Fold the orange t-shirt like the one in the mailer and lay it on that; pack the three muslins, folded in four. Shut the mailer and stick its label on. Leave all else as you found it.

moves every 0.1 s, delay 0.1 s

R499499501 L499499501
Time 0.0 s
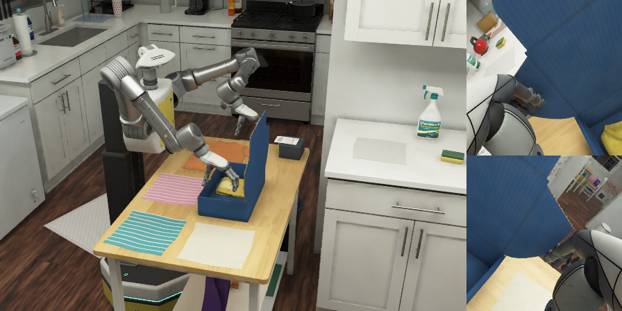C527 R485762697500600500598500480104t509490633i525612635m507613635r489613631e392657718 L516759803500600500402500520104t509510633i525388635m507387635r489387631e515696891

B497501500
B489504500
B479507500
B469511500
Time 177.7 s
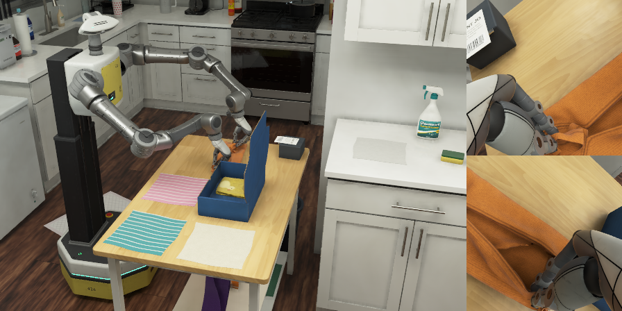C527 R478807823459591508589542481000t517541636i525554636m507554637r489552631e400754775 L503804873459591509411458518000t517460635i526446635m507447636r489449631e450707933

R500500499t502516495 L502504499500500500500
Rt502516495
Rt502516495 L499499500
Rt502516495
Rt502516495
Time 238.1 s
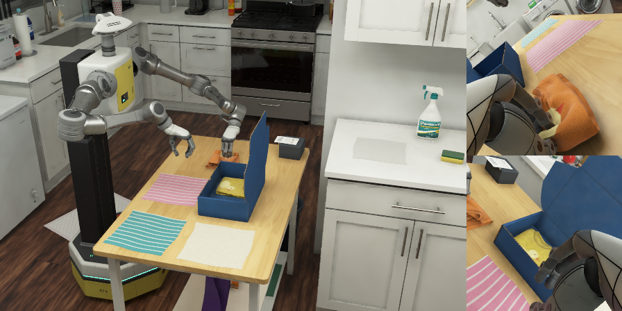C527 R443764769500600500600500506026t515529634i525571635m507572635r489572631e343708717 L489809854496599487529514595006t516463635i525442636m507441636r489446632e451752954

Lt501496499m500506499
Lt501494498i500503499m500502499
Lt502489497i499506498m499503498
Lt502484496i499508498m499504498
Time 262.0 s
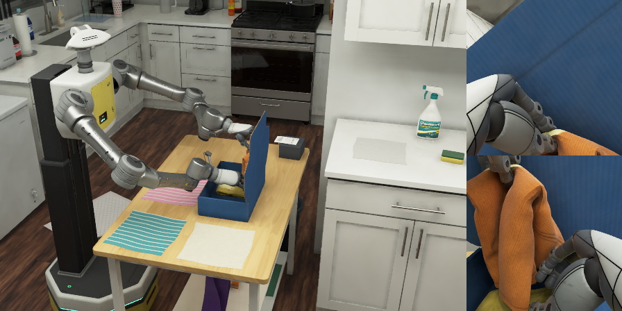C527 R507799765542572556588483456027t515529634i525572635m507573635r489573631e399745694 L522760769550586487417552522000t517460636i526445636m507443637r489449632e448738867

R503502515 Lt502482494
R502502514e508503512 Lt502482495
R501501512e507502510 Lt502482495
R501500509e506502509 Lt502482494
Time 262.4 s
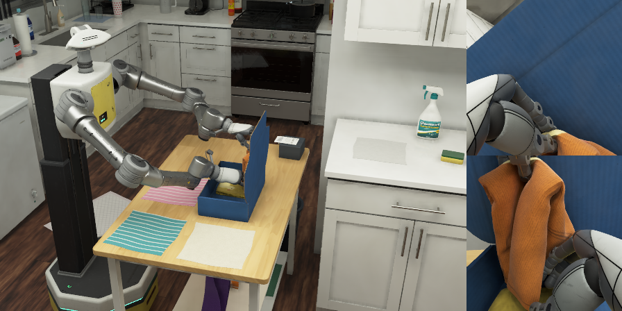C527 R509800771542572555588483456027t515529634i525572635m507573635r489573631e401747698 L522760769550586487417552522000t517460636i526444636m507443637r489449632e448739866

R501500506 Lt502482494
Lt502482494
R499499502 Lt502482494
Lt502482494
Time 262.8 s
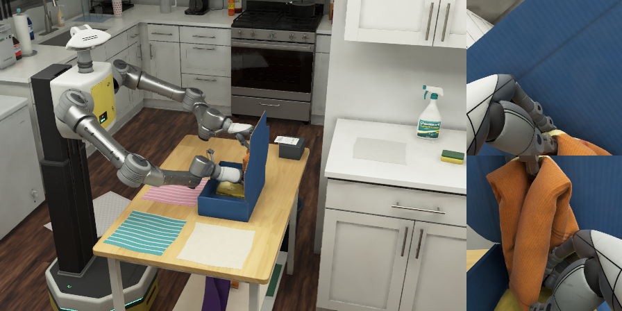C527 R509801773542572555588483456027t515529634i525572635m507573635r489573631e402747699 L522760770550586487417552522000t517460636i526444636m507443637r489449632e448738867

Lt502482494
R499499500 Lt502482494
Lt502482494
Lt502482494
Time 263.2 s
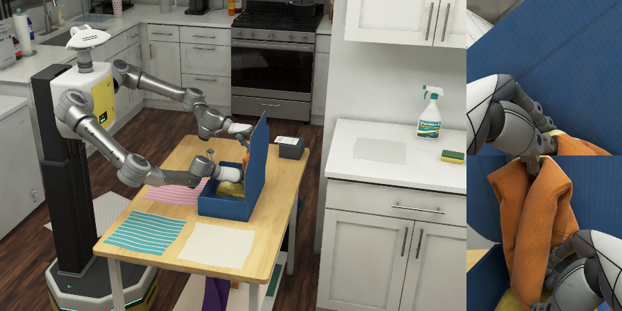C527 R509801773542572555588483456027t515529634i525572635m507573635r489573631e402747699 L522760770550586487417552522000t517460636i526445636m507443637r489449632e448738867

Lt502482494
Lt502482495
Rt500501500i500499500m500498500r500498500 Lt502482495
Rt501504500i500495500m500495500r500495500 Lt502482494
Rr500495500 Lt502482494
Ri500495500m500495500r500495500 Lt502482494
Rt500503500i500495500m500495500r500495500 Lt502482494
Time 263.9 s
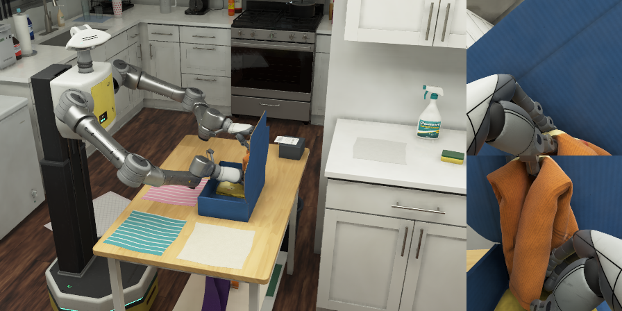C527 R509801773542572555588483456018t516533634i525567635m507568635r489568631e402747699 L522760770550586487417552522000t517460636i526444636m507443637r489449632e448738867

Ri500495500m500495500r500495500 Lt502482494
R500499500t500503500i500495500m500495500r500495500 Lt502482494
Rt500503500i500495500m500495500r500495500 Lt502482494
Rt500503501i500495500m500495500r500495500 Lt502482494
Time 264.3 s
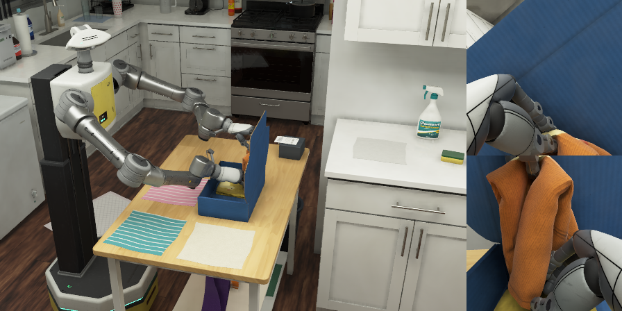C527 R509801772542572555588483456009t516536634i525561636m507561635r489561631e402747699 L522760770550586487417552522000t517460636i526445636m507443637r489449632e448738867

Rt500503501i500494500m500495500r500495500 Lt502482494
R500499501t501504500i500494500m500495500r500495500 Lt502482494
Rt501506500i500494499m500495500r500495500 Lt502482495
Rt501506500i499495499m500495500r500495500 Lt502482495
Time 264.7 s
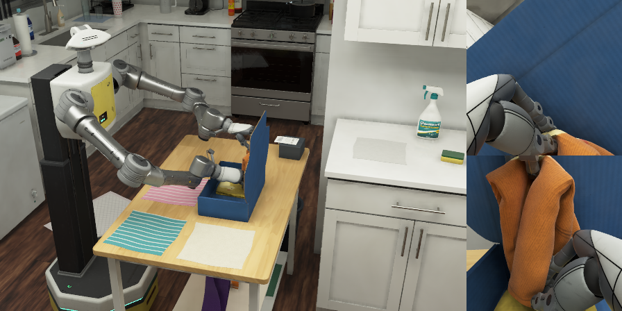C527 R510801773542572555588483456000t517540635i526555636m507555636r489555632e402747700 L522760770550586487417552522000t517460636i526445636m507443637r489449632e448738867

Rt501506500 Lt502482494
Rt501508500 Lt502482494
Rt501506498m500498499 Lt502482494
Rt502512496i499493497m499497498 Lt502482494
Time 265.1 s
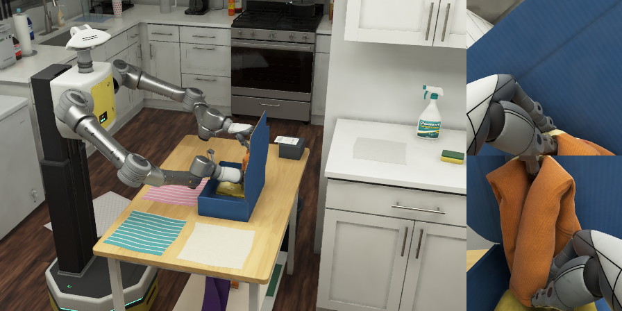C527 R509801773542572555588483456000t517541637i525555636m507552636r489552632e402747700 L522760770550586487417552522000t517460636i526444636m507443637r489449632e448738867

Rt502515495i498492497m499496498 Lt502482494
Rt502516495 Lt502482494
Rt502516495 Lt502482494
Rt502516495 Lt502482494
R499499498499500499500t502515495 L499499501t502482494
R500499495498499499500t502515495 L498500501t502482494
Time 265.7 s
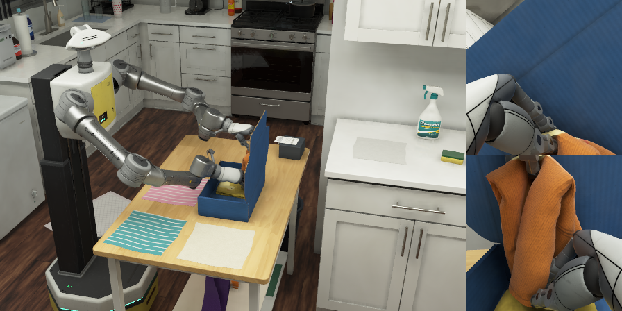C527 R510801772542572555588482456000t517541636i525553635m506550635r489552632e402747699 L522760770550586487417552522000t517460636i526445636m507443637r489449632e448738867

R502499491497499499500t502516495 L498501502500500501500t502482495
R503499489496499500500t502516495 L498501502t502482495
R503499488495499500500t502516495 L498501502500500501500t502482494
R504499487495499499500t502516495 L497502502t502482494
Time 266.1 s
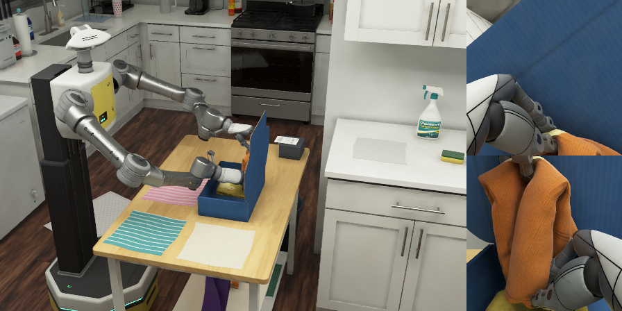C527 R511801768542574552588480458000t517541636i525553635m506550635r489552632e402745698 L521761770549586487417551522000t517460636i526444636m507442638r489449632e448739867

R504499486495499499500t502516495 L497502502500500501500t502482494
R503499486495499499500t502516495e503493498 L498501502t502482494
R503499487495499499500t502516495 L498501501500500501500t502482494
R503499489495499499500t502516495 L497501501t502482494
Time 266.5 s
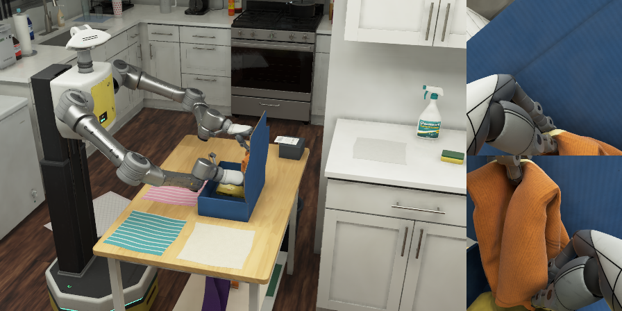C527 R513801762542577547589476461000t517541636i525553635m506550635r489552632e402743696 L521762770548587487416550522000t517460636i526445636m507443637r489449632e447740867

R502498491496499499500t502516495 L497501501t502482494e501497498
R501499494t502516495 L498500502501500501500t502482494e501496499
R500499497499499500500t502516495 Lt502482494e501498498
Rt502516495 L499499501500500500500t502482494
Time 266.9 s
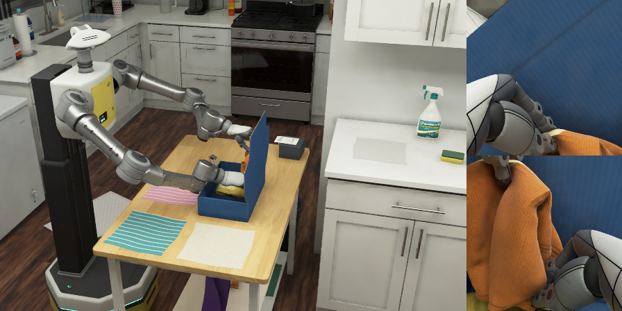C527 R514802758542579545589473463000t517541636i525553635m506550635r489552632e402742696 L520763771547588488415548523000t517460636i526445636m507443637r489449632e448739868

Rt502516495 Lt502482494
Rt502516495 Lt502482494
Rt502516495 Lt502482495
Rt502516495 Lt502482495
Rt502516495 L498499500t502482494
Rt502516495 Lt502482494
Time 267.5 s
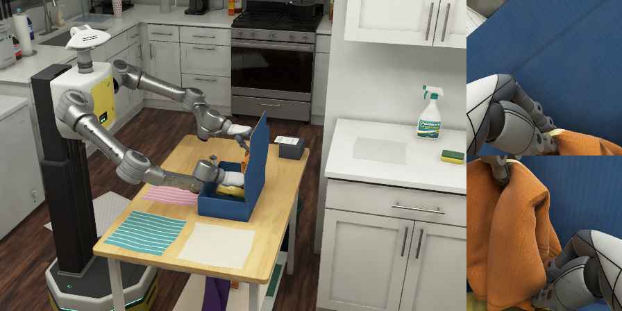C527 R514801758542579544589473464000t517541636i525553635m506550635r489552632e403741695 L520763771547587488415548523000t517460636i526444636m507443637r489449632e448739868

Rt502516495 L498499500t502482494
Rt502516495 Lt502482494
Rt502516495 Lt502482494
Rt502516495 Lt502482494
Rt502516495 Lt502482494
Rt502516495 Lt502482494
R499499500t502516495 L497500502500500501500t502482494
R499499499t502516495 L494502502t502482494
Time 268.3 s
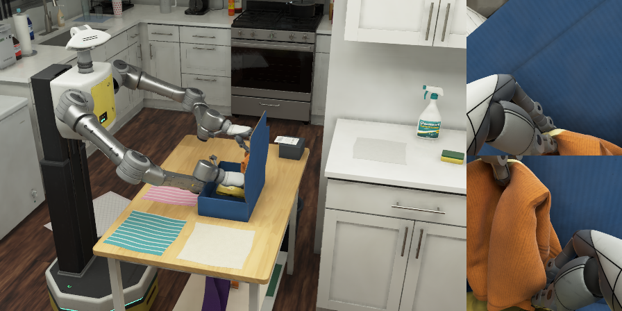C527 R514801758542579545589473464000t517541636i525553635m506550635r489552632e402741695 L520763770547588488415548523000t517460636i526445636m507443637r489449632e448739868

Rt502516495 L492504503500500502500t502482494
R498499498t502516495 L491505503501500503500t502482494
R498499498t502516495 L490505503501500503500t502482495
R499498498t502516495 L488506503501500503500t502482494
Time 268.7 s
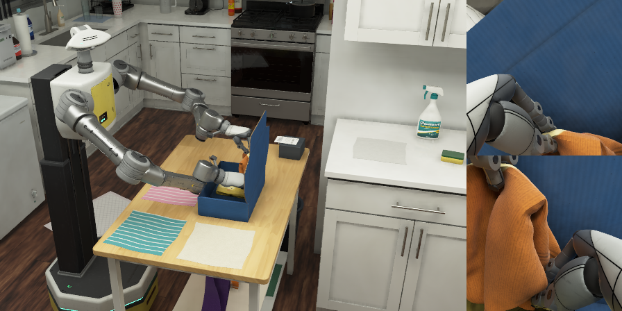C527 R514802757542579544589473464000t517541636i525553635m506550635r489552632e402742695 L517765771544589488414545523000t517460636i526445636m507443637r489449632e447740869

R499498498t502516495 L488507504501500504500t502482494
R499498498t502516495 L488507504501500504500t502482494
R499499499t502516495 L489506503501500503500t502482494
R499499499t502516495 L490505503501500503500t502482494e500499500
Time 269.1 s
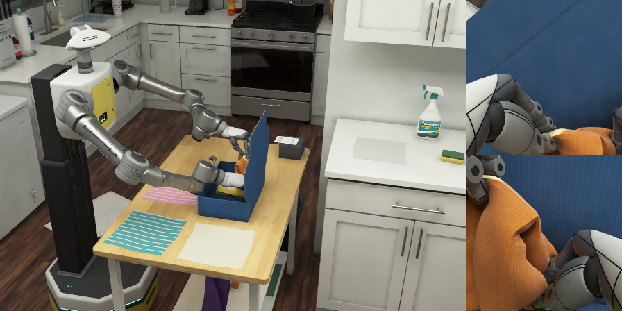C527 R514801756542579544589473464000t517541636i525553635m506550635r489552632e402741694 L512769773539591489412541524000t517460636i526445636m507443637r489449632e446742870

R499499499t502516495 L492504503501500503500t502482494
R499499499t502516495 L495502502t502482494
Rt502516495 L497501501t502482495
Rt502516495 Lt502482495
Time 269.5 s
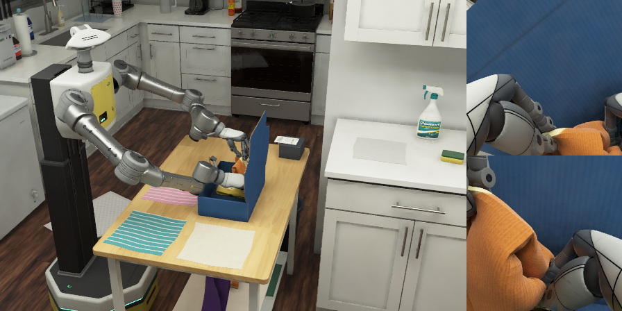C527 R514802755542579545589473464000t517541636i525553635m506550635r489552632e401742694 L509771773536593490411538524000t517460636i526445636m507443637r489449632e446742871

Rt502516495 Lt502482494
Rt502516495 Lt502482494
Rt502516495 Lt502482494
Rt502516495 Lt502482494
Rt502513496i498495498m500500499r500501500 Lt502482494
Rt500505498i500505501m501508501r500508500 Lt502482494
Rt499495498i500512501m501519503r500515500 Lt502482494
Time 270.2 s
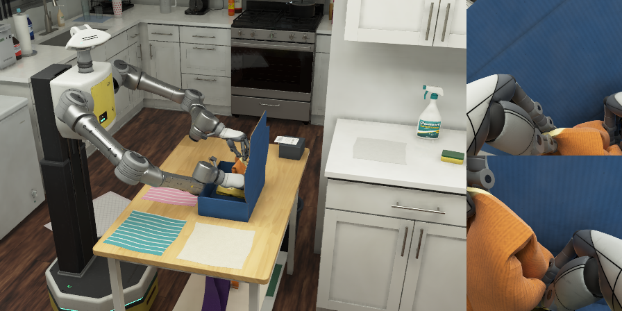C527 R514802755542579544589473464000t517541636i525553635m506552635r489554631e401741694 L509771773536593490410538524000t517460636i526445636m507443637r489449632e446742871

Rt499492498i500515500m500513500r500512500 Lt502482494
Rt499491499i500513499m500510499r500509500 Lt502482494
Rt499495500i500507499r500505500 Lt502482495
Ri500502500 Lt502482495
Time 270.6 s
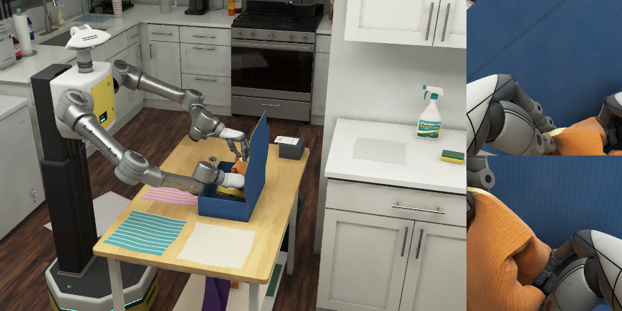C527 R514802755542579544589473464019t516533634i525569635m507568635r489568631e401742694 L509771773536593490410538524000t517460636i526445636m507443637r489449632e446742871

Rm500502500 Lt502482494
Lt502482494
Lt502482494
Lt502482494
Lt502482494
R498498499 Lt502482494
R498497497m499501501 Lt502482494
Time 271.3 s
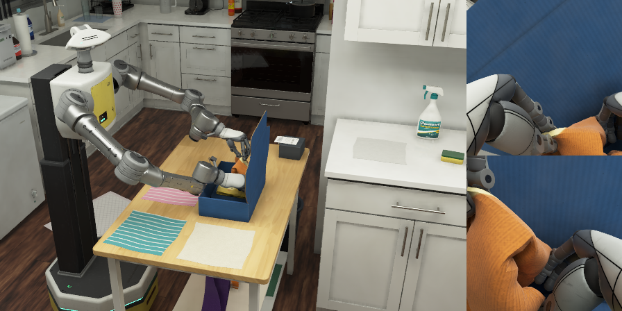C527 R513801755542579544589473464021t516532634i525569635m507569635r489569631e401741694 L509771773536593490410538524000t517460636i526445636m507443637r489449632e446742871

R497497493m500500501 Lt502482494
R497496491m500499500 Lt502482494
R496495489 Lt502482494
R495494488 Lt502482495
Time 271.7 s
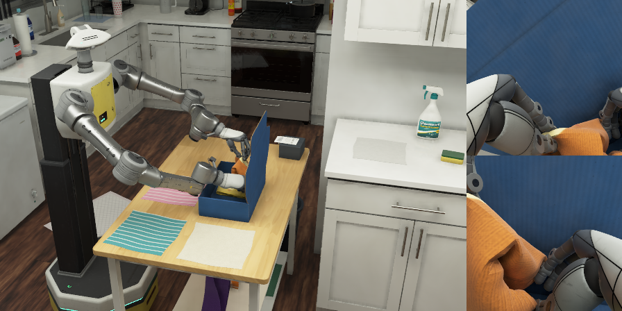C527 R513800751542579544589473464020t516532634i525569635m506569635r489569631e399740691 L509771773536593490410538524000t517460636i526445636m507443637r489449632e446742871

R495493488 Lt502482495
R495492488e498492493 Lt502482494
R494491490 Lt502482494
R493490491 Lt502482494
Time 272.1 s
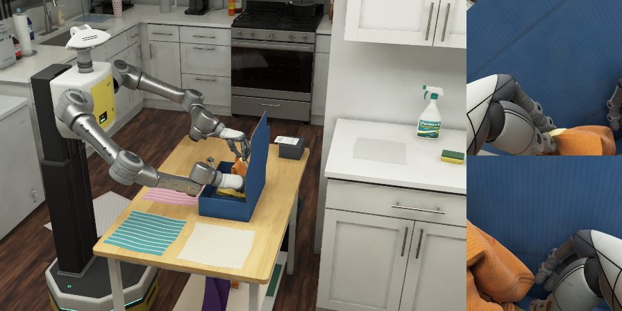C527 R511797746542579544589473464020t516532634i525569635m506569635r489569631e397737687 L509771773536593490410538524000t517460636i526445636m507443637r489449632e446742871

R493490492 Lt502482494
R493490493 Lt502482494
R493491494 Lt502482494
R494492496 Lt502482494
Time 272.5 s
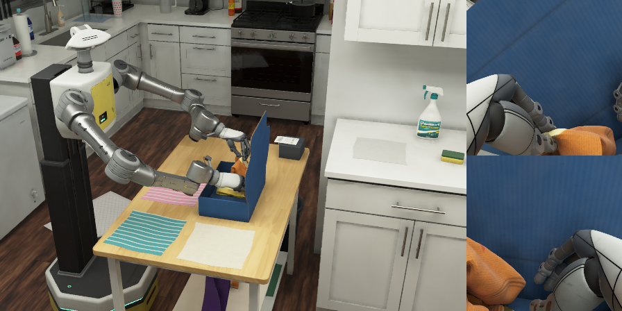C527 R508794743542579544589473463020t516532634i525569635m506569635r489569631e394734683 L509771773536593490410538524000t517460636i526445636m507443637r489449632e446742871

R496495498 Lt502482494
Lt502482494
Lt502482494
Lt502482495
Lt502482495
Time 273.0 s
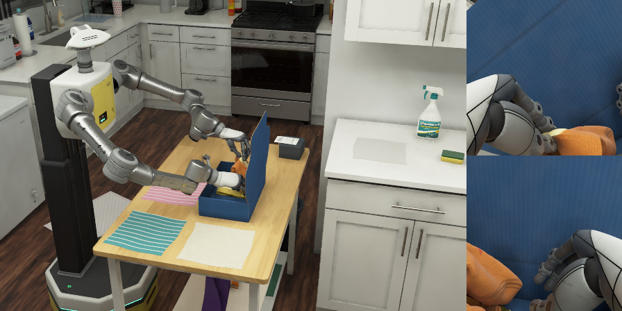C527 R507793742542579545589473464020t516532634i525569635m506569635r489569631e394733682 L509771773536593490410538524000t517460636i526445636m507443637r489449632e446742871

R497496500499499500500 L498499501t502482494
R495491498497498500500 L497500502500500501500t502482494
R492486497495496500500 L496501502t502482494
R489481496493493500500 L495503502501500502500t502482494
R487478494491491500500e499468490 L494504503501500503500t502482494
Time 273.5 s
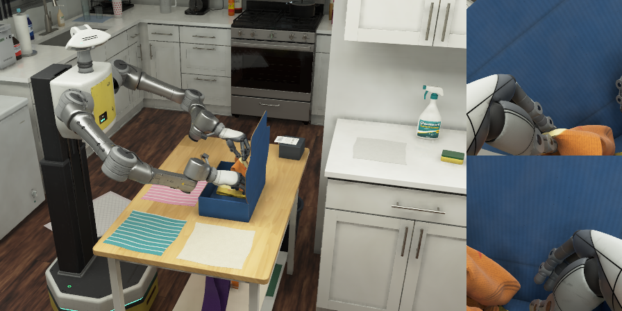C527 R505789741540581542591471469020t516532634i525569635m506569635r489569631e393726679 L508772773535593491410537524000t517460636i526445636m507443637r489449632e446742871

R485476494490490500500e500464491 L494504503501500503500t502482494
R485476495490490500500 L494504503501499503500t502482494
R484478495489490500500 L494505502501499503500t502482494
R484480495489490501500 L494504502500500503500t502482494
